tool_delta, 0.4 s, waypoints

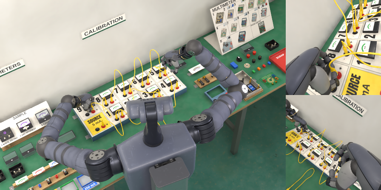R 33 1523 1385, -15 98 -14, -69 0 73, 14, tips 17 27 106, 18 67 108, 6 43 74, -10 40 66, -21 39 60. L -389 1821 1401, 25 97 -2, -24 4 -97, 1, tips 18 -34 107, 18 -56 108, 7 -45 62, -10 -43 56, -22 -42 51. Base. Camera 1894, -5 78 63, 100 6 0

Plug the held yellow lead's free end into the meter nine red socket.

R500500500500500500499t500500500i500500499m500500500r500500500l499500499 L499501506500500500499t502482490i504518487m500500500r500500500l501500500 B500500500
